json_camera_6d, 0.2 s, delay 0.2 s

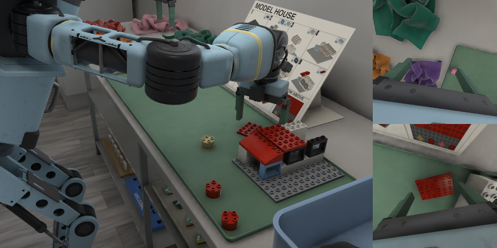R 192 -6 919, 0 87 49, 80 30 -53, 110. L -82 -412 1384, 0 87 49, 44 44 -78, 110. Base. Camera 490, 0 -87 -50
{"right": {"position": [0.192, -0.006, 0.919], "rotation": [0.605, -0.394, 0.692, 0.796, 0.295, -0.528], "gripper": 0.110}, "left": {"position": [-0.082, -0.412, 1.384], "rotation": [0.898, -0.218, 0.382, 0.440, 0.444, -0.780], "gripper": 0.110}, "base": [0.000, 0.000, 0.000]}

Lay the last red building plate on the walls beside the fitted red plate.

{"right": {"position": [0.193, 0.016, 0.931], "rotation": [0.604, -0.395, 0.692, 0.797, 0.294, -0.528], "gripper": 0.110}, "left": {"position": [-0.082, -0.412, 1.385], "rotation": [0.898, -0.219, 0.382, 0.440, 0.444, -0.780], "gripper": 0.110}, "base": [0.000, 0.000, 0.000]}
